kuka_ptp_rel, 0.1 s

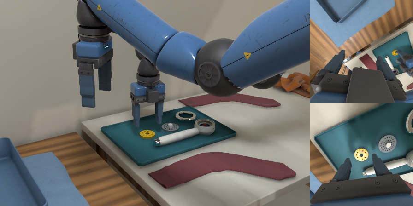R joints 10 22 77 0 -99 -135, 561 -304 56, 0 0 -100, -83 -56 0, 61. L joints -25 47 69 0 -115 25, 616 -35 242, 0 0 -100, 0 -100 0, 94. Torso joints 702. Base. Camera 330 703 547, 19 -90 -39, -98 -21 2

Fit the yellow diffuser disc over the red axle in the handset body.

R: PTP_REL {A1 0.00, A2 -0.04, A3 -0.76, A4 0.00, A5 0.81, A6 0.00}
L: PTP_REL {A1 -0.01, A2 -0.01, A3 0.05, A4 -0.01, A5 -0.03, A6 0.01}
